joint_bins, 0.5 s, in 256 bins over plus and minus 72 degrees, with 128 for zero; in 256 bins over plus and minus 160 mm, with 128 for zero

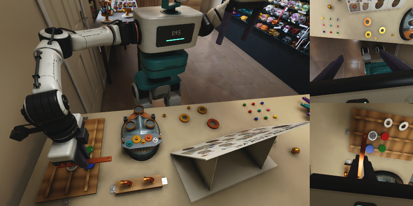R joints 109 60 -114 65 101 -87 106, 519 -504 126, 1 -1 -100, -97 23 -1, 15. L joints 154 38 -113 103 -39 100 -121, 332 170 379, 0 0 -100, 0 -100 0, 128. Torso joints 381. Base. Camera 791 -383 610, -65 29 -70, 38 93 4

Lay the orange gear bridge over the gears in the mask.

136 125 128 164 130 128 166 18 128 128 128 128 128 128 128 255 128 128 128 128
